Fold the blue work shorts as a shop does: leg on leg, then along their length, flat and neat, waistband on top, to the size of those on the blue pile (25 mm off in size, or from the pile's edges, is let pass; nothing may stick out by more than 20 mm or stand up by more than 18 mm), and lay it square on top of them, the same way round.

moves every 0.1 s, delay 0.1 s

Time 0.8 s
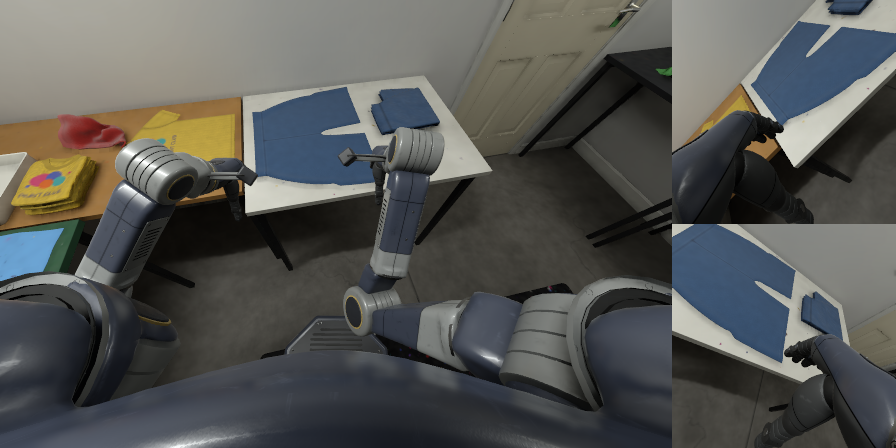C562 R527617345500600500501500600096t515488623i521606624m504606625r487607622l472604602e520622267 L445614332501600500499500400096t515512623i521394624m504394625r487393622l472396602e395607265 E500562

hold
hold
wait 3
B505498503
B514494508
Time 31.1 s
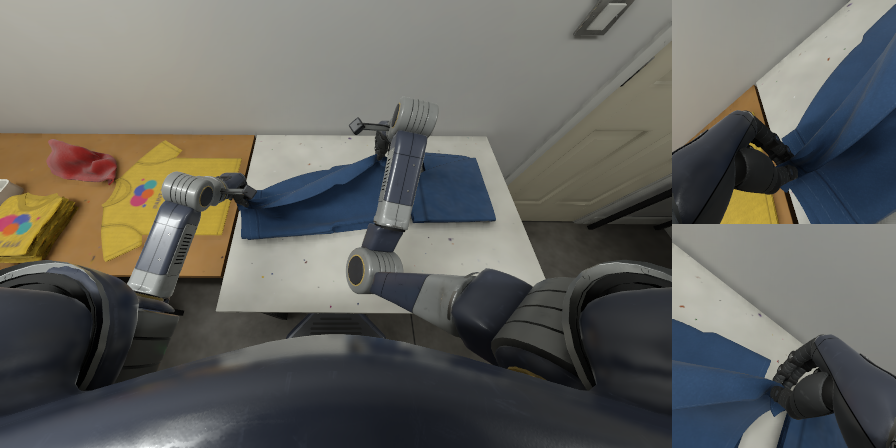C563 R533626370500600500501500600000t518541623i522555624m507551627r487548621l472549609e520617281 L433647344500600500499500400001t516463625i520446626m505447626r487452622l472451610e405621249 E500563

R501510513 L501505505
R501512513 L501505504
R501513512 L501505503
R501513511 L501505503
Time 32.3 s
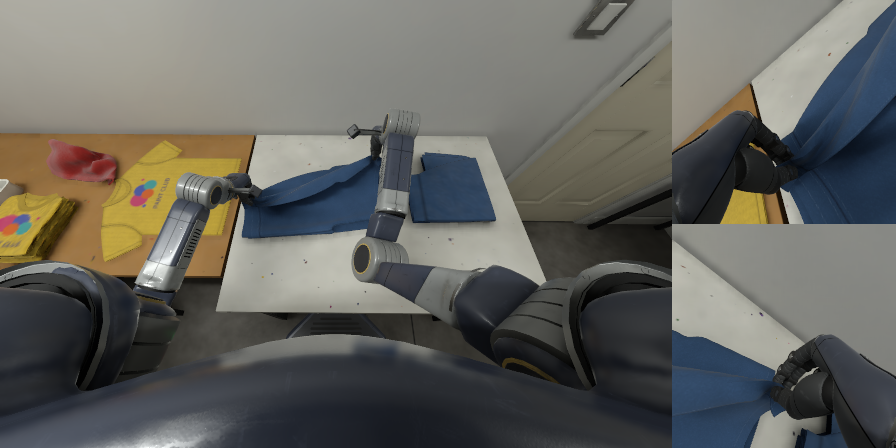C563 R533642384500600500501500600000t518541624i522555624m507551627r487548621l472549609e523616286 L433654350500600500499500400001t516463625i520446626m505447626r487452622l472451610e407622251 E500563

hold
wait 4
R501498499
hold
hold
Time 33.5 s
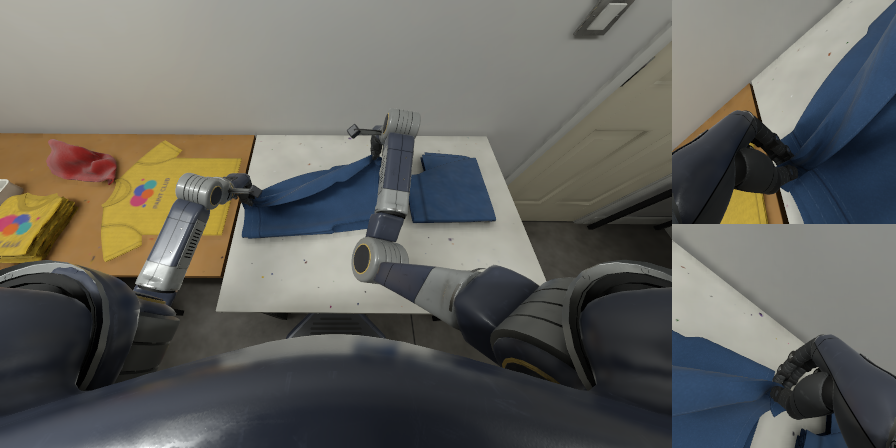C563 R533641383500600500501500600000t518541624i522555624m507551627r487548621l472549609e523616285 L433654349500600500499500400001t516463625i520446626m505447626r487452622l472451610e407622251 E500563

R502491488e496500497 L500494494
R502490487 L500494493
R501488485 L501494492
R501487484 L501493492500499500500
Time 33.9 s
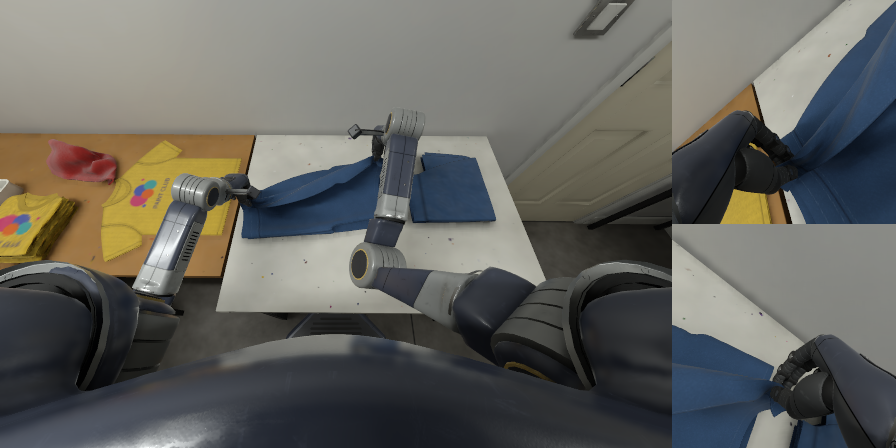C563 R533637378500600500501500600000t518541624i522555624m507551627r487548621l472549609e522617283 L433652347500600500499500400001t516463625i520446626m505447626r487452622l472451610e407622250 E500563

R501486483 L501492492
R502486481 L501492491
R502485480 L501492490e497498496
R501484479 L501492489
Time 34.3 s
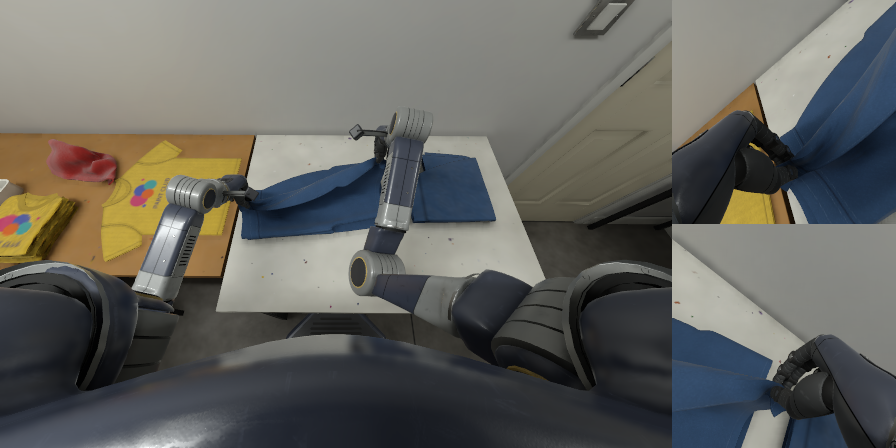C563 R534631371500600500501500600000t518541624i522555624m507551627r487548621l472549609e521618280 L433649344500600500500500400001t516463625i520446626m505447626r487452622l472451610e407622248 E500563

R502484478499500501500 L501492489
R502485477 L501492489
R502485476 L502492488
R502485476 L502492488
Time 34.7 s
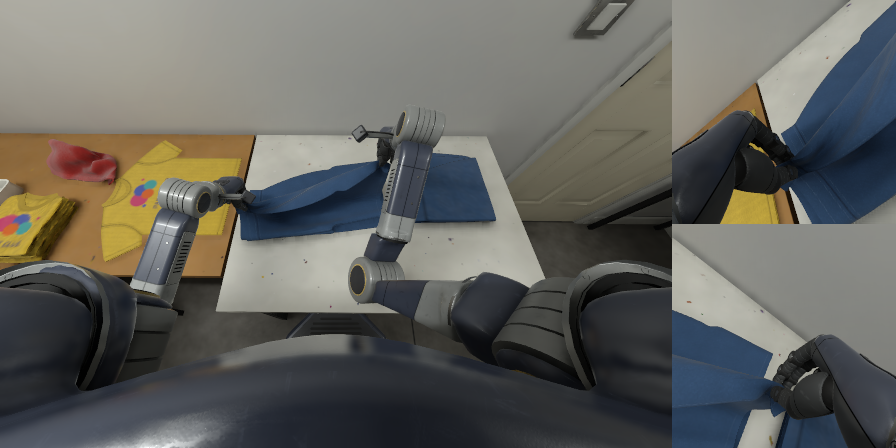C563 R534624361500600500501500600000t518541623i522555624m507551627r487548621l472549609e521620277 L433645339500600500500500400001t516463625i520446626m505447626r487452622l472451610e407622245 E500563

R502485476 L501492488
R502485476e496500495 L501493488
R502485476 L502493488
R502486477 L501493489
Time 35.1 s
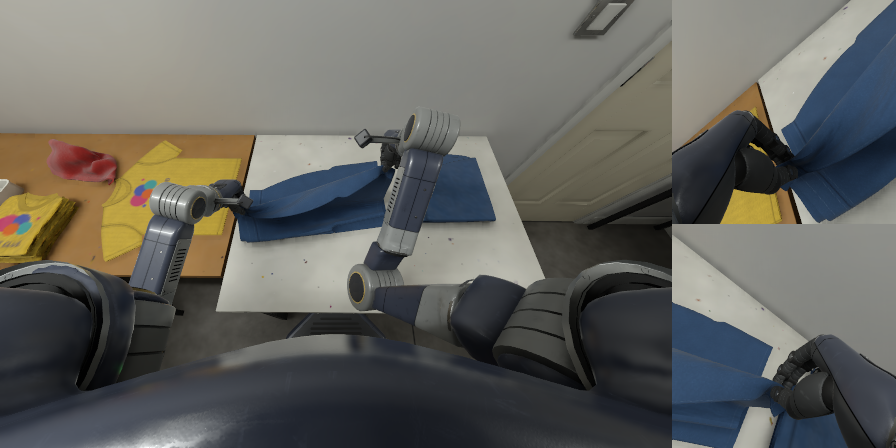C563 R534618351500600500501500600000t518541623i522555624m507551627r488548621l472549609e520621274 L433642334500600500500500400001t516463625i520446626m505447626r487452622l472451610e408622241 E500563

R502488478 L501493489
R502488478 L502494489
R502489479 L502494489
R502490481 L502495490
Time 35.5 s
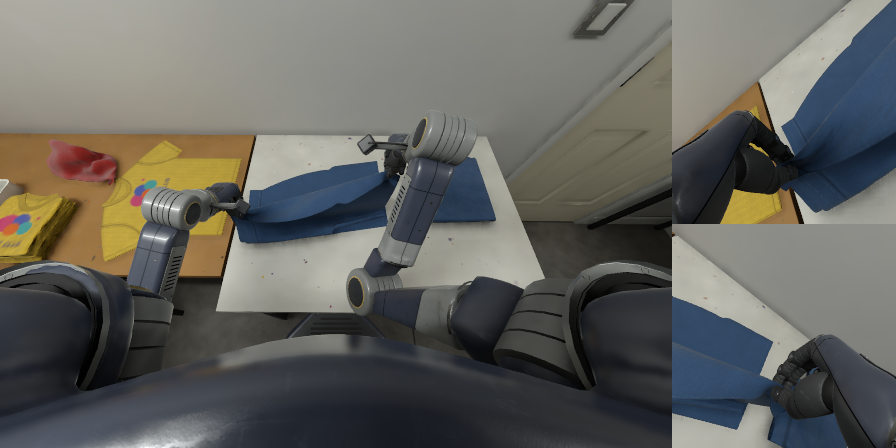C563 R535613342500600500501500600000t518541623i522555624m507551627r487548621l472549609e520621273 L433640330500600500500500400001t516463625i520446626m505447626r487452622l472451610e408622238 E500563

R502491482 L501495491
R502491483 L501496492
R502492485 L501496492
R502494487 L501497493
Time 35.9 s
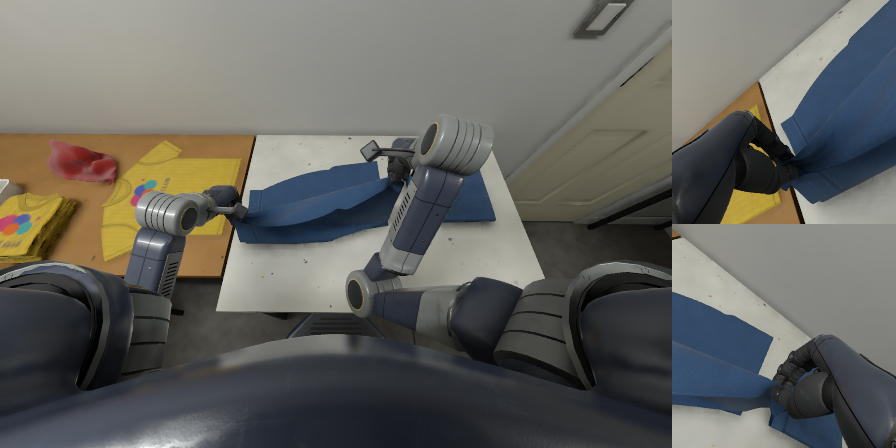C563 R535609334500600500501500600000t518541623i522555624m507551627r487548621l472549609e519621272 L434638327500600500500500400001t516463625i520446626m505447626r487452622l472451610e408622235 E500563

R502495489 L501497494
hold
hold
R501499499
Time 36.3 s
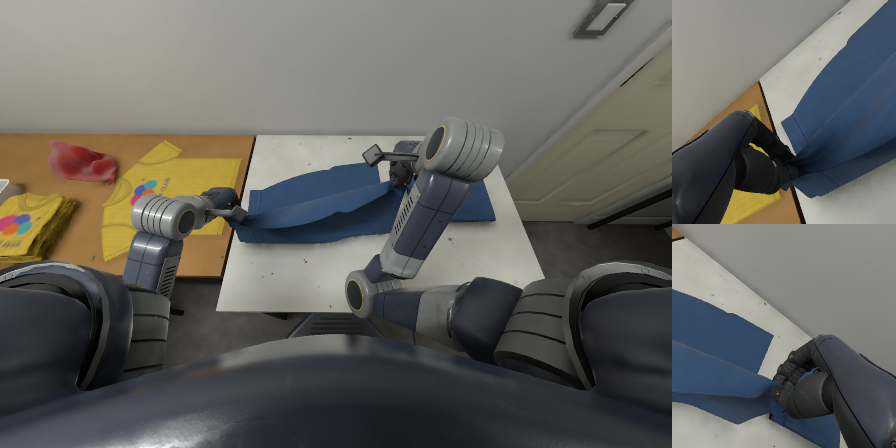C563 R535607331500600500501500600000t518541623i522555624m507551627r487548621l472549609e519621272 L434637325500600500500500400001t516463625i520446626m505447626r487452622l472451610e408621234 E500563

hold
hold
hold
L501499498
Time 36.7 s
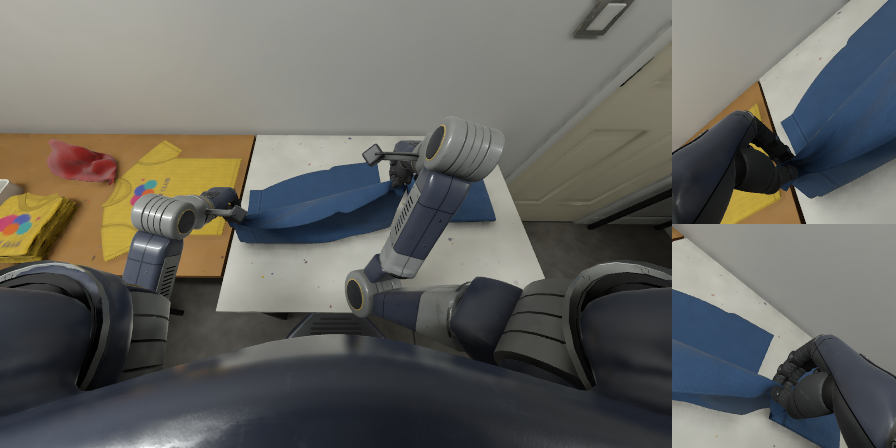C563 R535607331500600500501500600000t518541623i522555624m507551627r488548621l472549609e519621272 L434637325500600500500500400001t516463625i520446626m505447626r487452622l472451610e408621234 E500563

hold
L501499498500500501500
hold
hold
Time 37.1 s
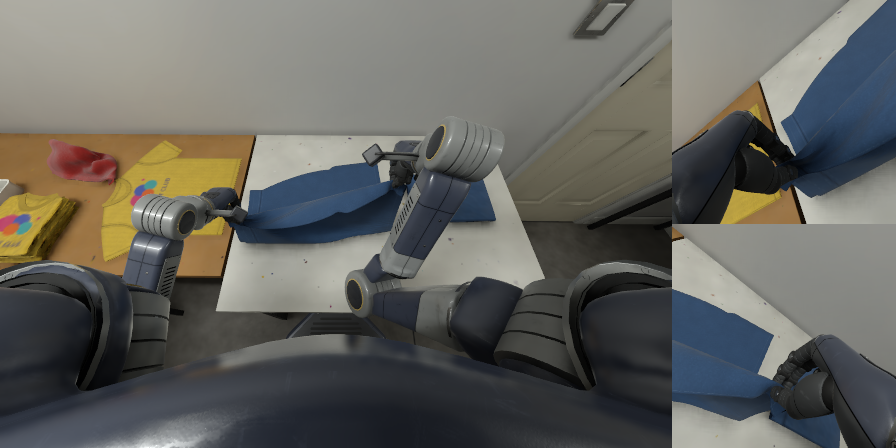C563 R535607331500600500501500600000t518541623i522555624m507551627r487548621l472549609e519621272 L434637325500600500500500400001t516463625i520446626m505447626r487452622l472451610e408621234 E500563

hold
hold
hold
hold
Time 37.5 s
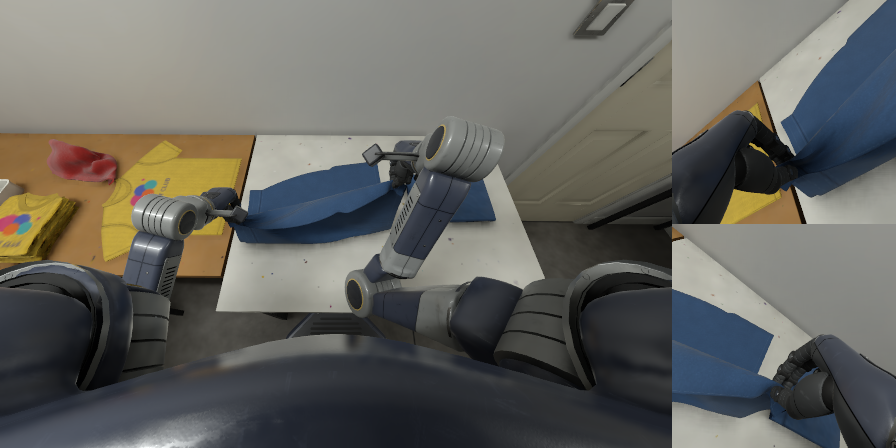C563 R535607331500600500501500600000t518541623i522555624m507551627r487548621l472549609e519621272 L434637325499600500500500400001t516463625i520446626m505447626r487452622l472451610e408621234 E500563

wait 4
R501501502 L501500501
R501502505 L500501503
R501503507 L500501505
R500504508 L500502505
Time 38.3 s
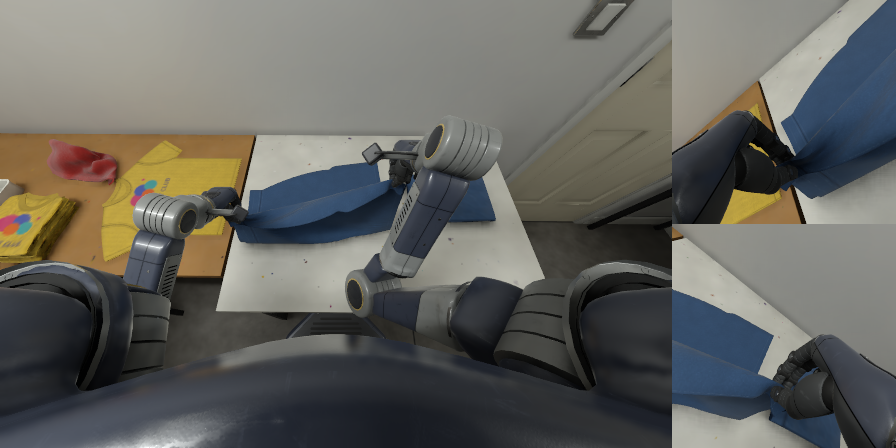C563 R535608332500600500501500600000t518541623i522555624m507551627r488548621l472549609e519621272 L434637326499600500500500400001t516463625i520446626m505447626r487452622l472451610e408622235 E500563

R500505509 L500502506
R500506511e499500499 L500502507
R501507512e499500499 L501503508500501499500
R500508513e500501499 L500504508
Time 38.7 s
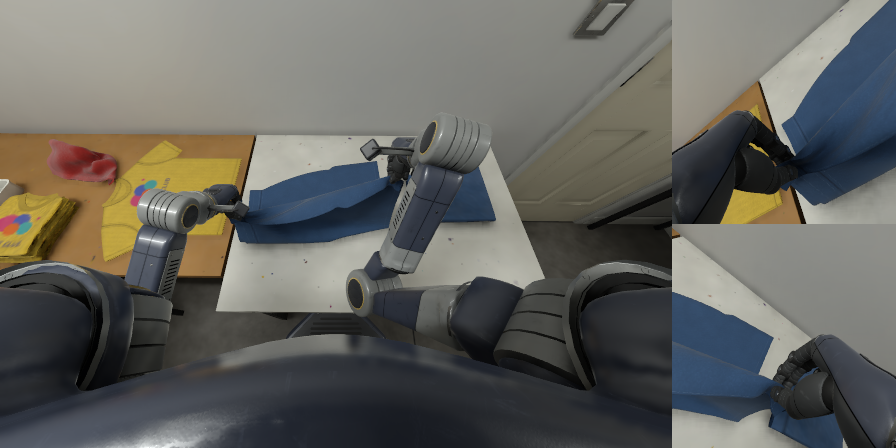C563 R535610337500600499501501600000t518541623i522555624m507551627r487548621l472549609e519621272 L433639329499600500500500400001t516463625i520446626m505447626r487452622l472451610e408622237 E500563

R500508513501500499500 L500504508
R500508513 L500504508
R500509512 L500504507
R500510512 L500504507
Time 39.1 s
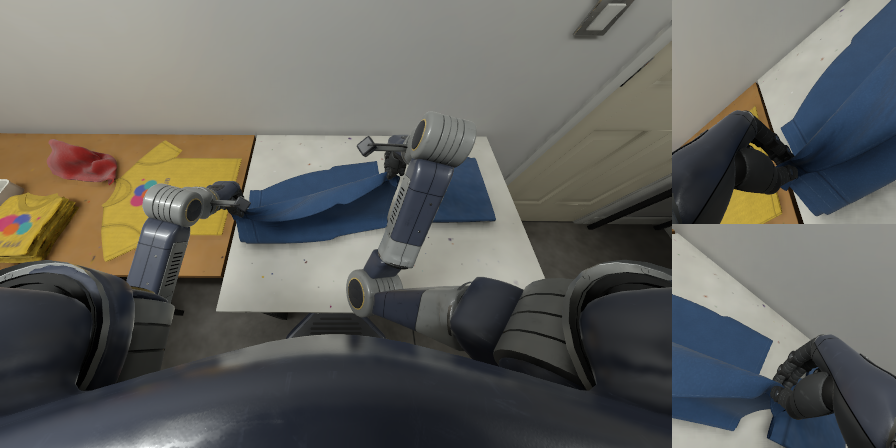C563 R535614343501600500501500600000t518541623i522555624m507551627r488548621l472549609e520622272 L433641333500600500499500400001t516463625i520446626m505447626r487452622l472451610e408622240 E500563

R501509512 L500503507
R501508511 L501503506
R500508509 L501503505
R500508507 L501503504
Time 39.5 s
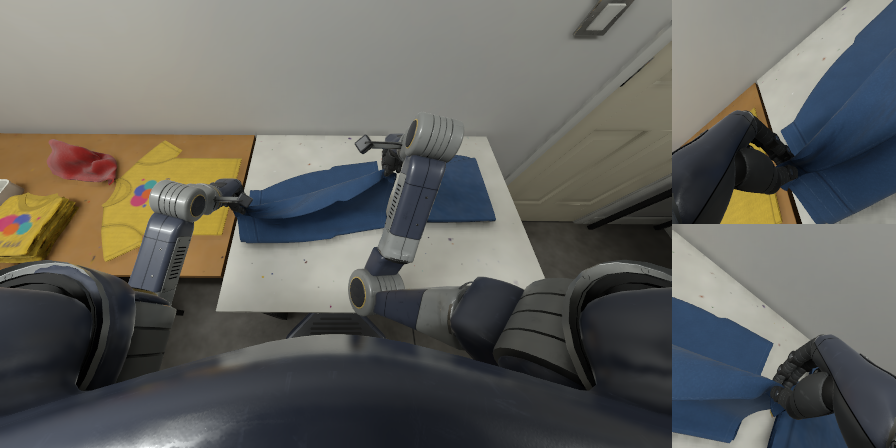C563 R535618349501600500501500600000t518541623i522555624m507551627r487548621l472549609e521622272 L433643336500600500499500400001t516463625i520446626m505447626r487452622l472451610e407622242 E500563

R501506506 L500502503
R501504505 L500501503
L501501501
R500500500
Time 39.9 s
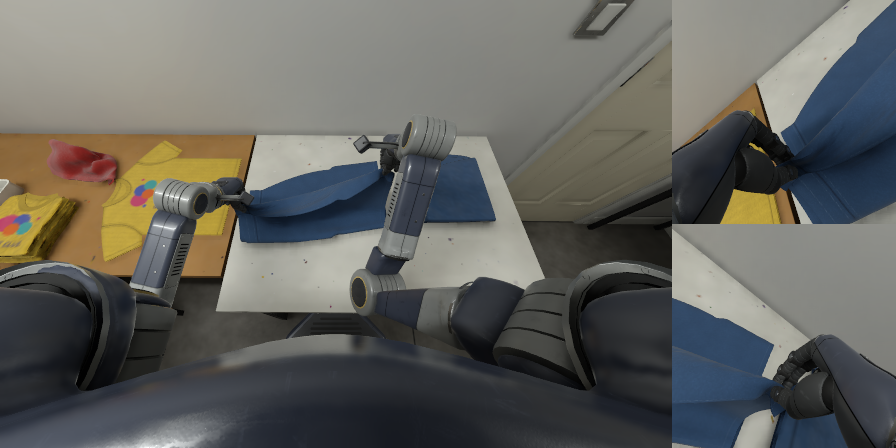C563 R534621352501600500501500600000t518541623i522555624m507551627r488548621l472549609e521622272 L433644338500600500499500400001t516463625i520446626m505447626r487452622l472451610e407622244 E500563

hold
hold
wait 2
R501500499
R501502502 L501499500
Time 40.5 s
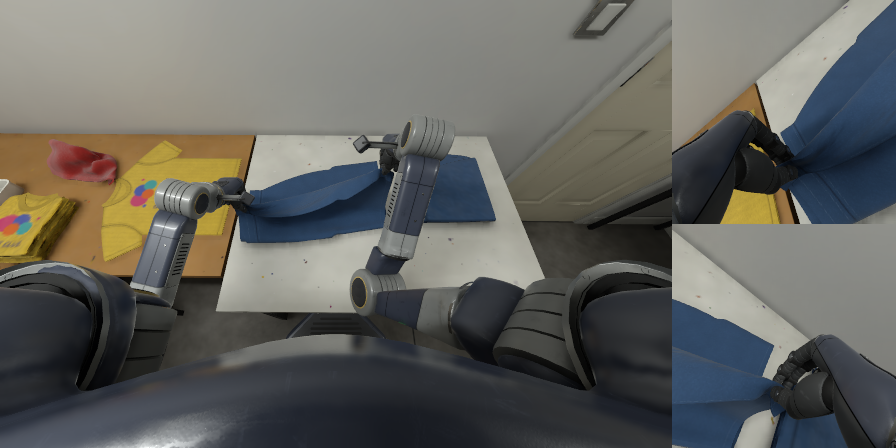C563 R534622352501600500501500600000t518541623i522555624m507551627r487548621l472549609e522622272 L433644338500600500499500400001t516463625i520446626m505447626r487452622l472451610e408622244 E500563

R501504506 L501500501
R501505508 L500501502
R501506509 L500501502
R500508511500500501500 L500501502
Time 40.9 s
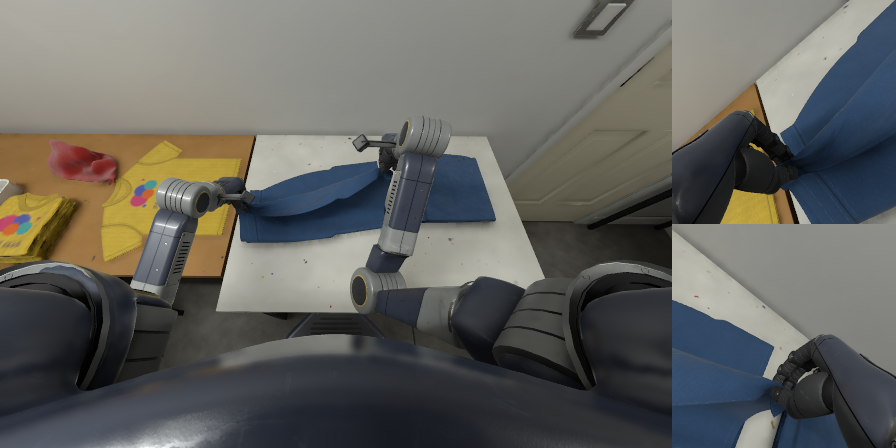C563 R534624355501600500501500600000t518541623i522555624m507551627r487548621l472549609e522622273 L433645339500600500499500400001t516463625i520446626m505447626r487452622l472451610e407622245 E500563

R500509512 L500502503
R501510513 L501502503
R501511513 L501502503
R500512514 L500503504
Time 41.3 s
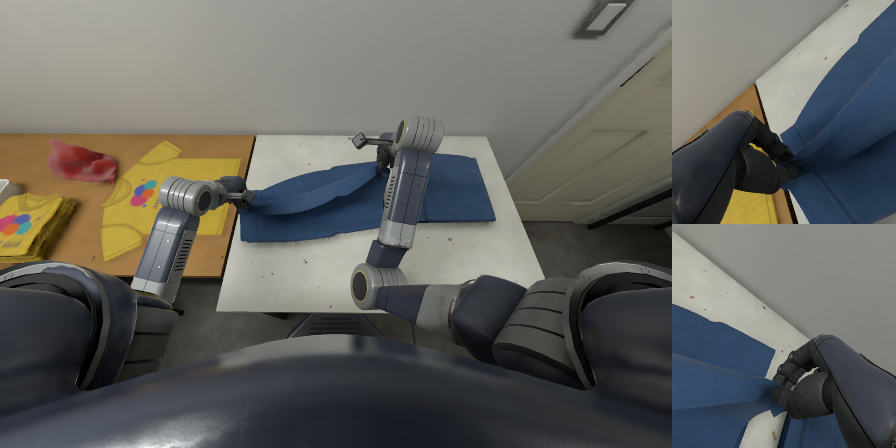C563 R534628361500600500501500600000t518541623i522555624m507551627r487548621l472549609e522622274 L433646341500600500499500400001t516463625i520446626m505447626r487452622l472451610e407622246 E500563

R500512514 L500504504
R500513515 L500505504501500501500
R500514515 L501505505
R500514515e498497506 L501506505
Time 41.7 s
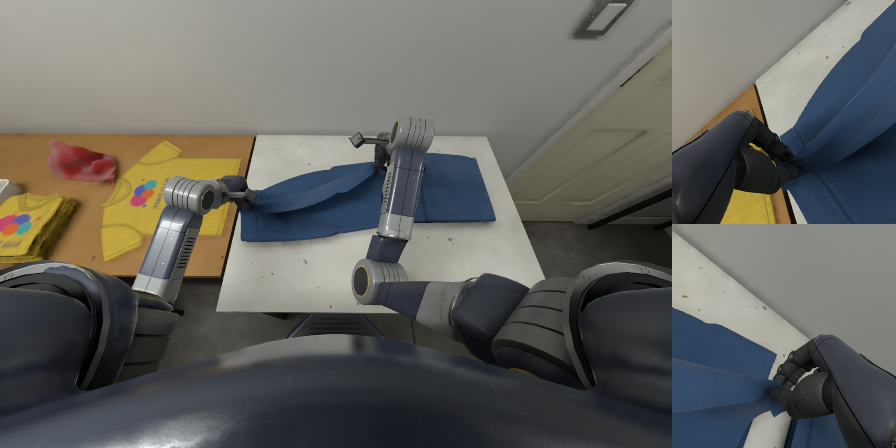C563 R534634368500600500501500600000t518541623i522555624m507551627r487548621l472549609e523621276 L433648343500600500499500400001t516463625i520446626m505447626r487452622l472451610e408622247 E500563

R501514514e498497506 L500506505
R501515513 L500506505
R500515513 L500506505
R500515513 L500506504
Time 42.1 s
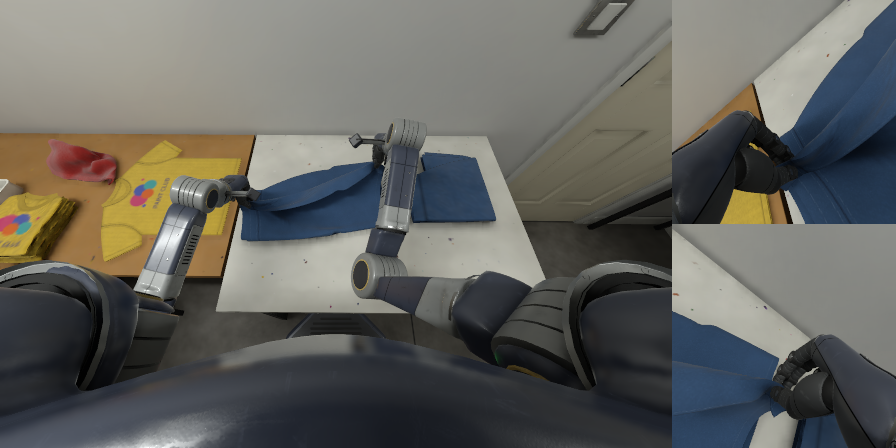C563 R534641375500600500501500600000t518541623i522555624m507551627r487548621l472549609e522620279 L433651346500600500499500400001t516463625i520446626m505447626r487452622l472451610e408623248 E500563

R501515512 L500507505
R500515511 L500507505
R500514510 L500508504e498498504
R501514509 L501508504
